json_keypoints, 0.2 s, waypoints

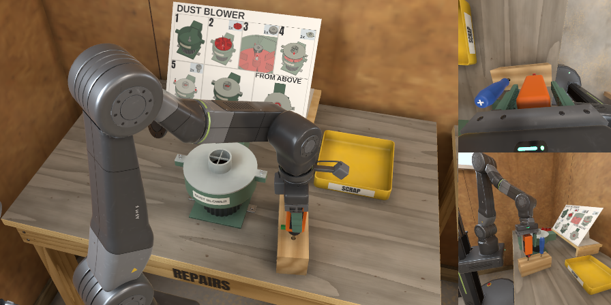R 337 -304 164, 1 -8 -100, -99 -17 0, 68. Base. Camera -324 -365 997, 68 22 -70, 28 -96 -3
{"arm": {"points": [335.4, -293.8, 283.5, 380.2, -296.2, 163.8, 293.7, -311.1, 163.9]}, "base": [0.0, 0.0, 0.000]}

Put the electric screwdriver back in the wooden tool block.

{"arm": {"points": [334.9, -294.3, 283.1, 379.7, -296.5, 163.5, 293.2, -311.4, 163.5]}, "base": [0.0, 0.1, 0.001]}
